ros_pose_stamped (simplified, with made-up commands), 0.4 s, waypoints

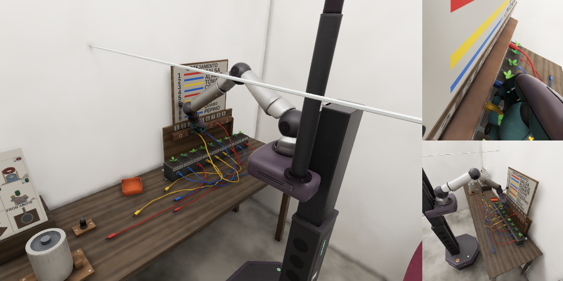R 709 -69 204, 26 6 -96, -1 -100 -6, 0, tips 16 36 105, 18 59 107, 6 44 63, -10 42 56, -22 41 51. Base. Camera -361 864 834, 64 -64 -43, -70 -72 3
pose: {position: {x: 0.7089, y: -0.0693, z: 0.2037}, orientation: {x: -0.991, y: 0.009, z: -0.131, w: 0.032}}
gripper: {position: 0.0005}
thumb: {thumb_x: 0.0158, thumb_y: 0.0360, thumb_z: 0.1047}
index: {index_x: 0.0183, index_y: 0.0586, index_z: 0.1073}
middle: {middle_x: 0.0062, middle_y: 0.0444, middle_z: 0.0627}
ring: {ring_x: -0.0099, ring_y: 0.0420, ring_z: 0.0560}
little: {little_x: -0.0217, little_y: 0.0415, little_z: 0.0514}
base: {forward: 0.0000, left: 0.0000, turn_left: 0.000}

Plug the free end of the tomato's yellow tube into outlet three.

pose: {position: {x: 0.7069, y: -0.0690, z: 0.2034}, orientation: {x: -0.991, y: 0.004, z: -0.132, w: 0.033}}
gripper: {position: 0.0000}
thumb: {thumb_x: 0.0181, thumb_y: 0.0458, thumb_z: 0.0994}
index: {index_x: 0.0209, index_y: 0.0475, index_z: 0.1008}
ring: {ring_x: -0.0100, ring_y: 0.0421, ring_z: 0.0556}
little: {little_x: -0.0213, little_y: 0.0415, little_z: 0.0515}
base: {forward: 0.0006, left: 0.0001, turn_left: 0.000}
